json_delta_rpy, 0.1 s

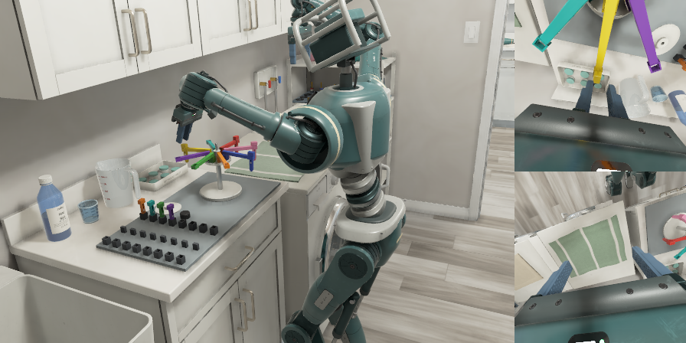R 346 -331 418, 0 0 -100, 0 100 0, 110. L 583 118 208, 38 2 -92, -4 100 0, 26. Base. Camera -471 1254 680, 51 -77 -37, -85 -53 -6

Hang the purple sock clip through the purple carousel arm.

{"left": {"position": {"x": -9.2, "y": 17.2, "z": -0.1}, "rotation": {"roll": -0.2, "pitch": -0.5, "yaw": -6.4}}}
